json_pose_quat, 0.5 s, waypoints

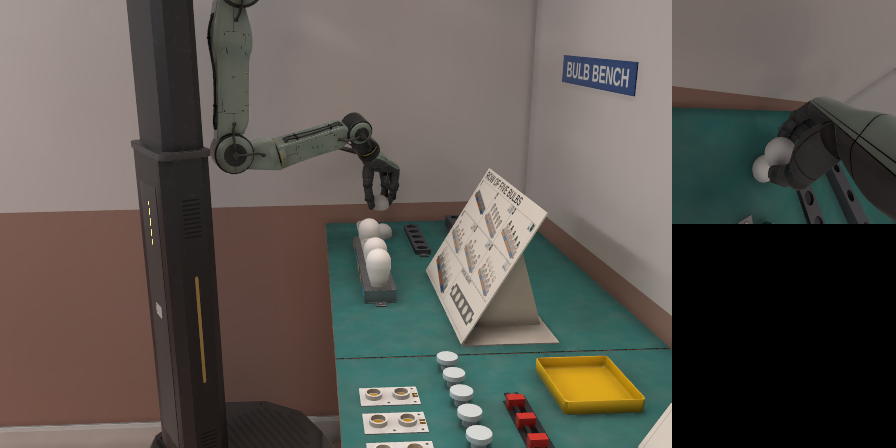R 489 -7 110, 1 0 -100, 95 31 1, 48, tips 19 23 148, 30 89 150, 8 90 150, -13 51 69. Base. Camera -605 -1590 593, 49 83 -28, 86 -52 -2
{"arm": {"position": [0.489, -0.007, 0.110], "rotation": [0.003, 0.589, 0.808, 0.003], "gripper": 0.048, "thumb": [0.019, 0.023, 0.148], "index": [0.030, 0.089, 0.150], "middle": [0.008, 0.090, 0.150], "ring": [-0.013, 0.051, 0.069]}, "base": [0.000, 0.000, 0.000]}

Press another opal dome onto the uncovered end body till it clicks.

{"arm": {"position": [0.403, -0.084, 0.129], "rotation": [0.002, 0.509, 0.861, -0.001], "gripper": 0.033, "thumb": [0.020, 0.035, 0.147], "index": [0.030, 0.083, 0.149], "middle": [0.007, 0.083, 0.148], "ring": [-0.013, 0.051, 0.068]}}
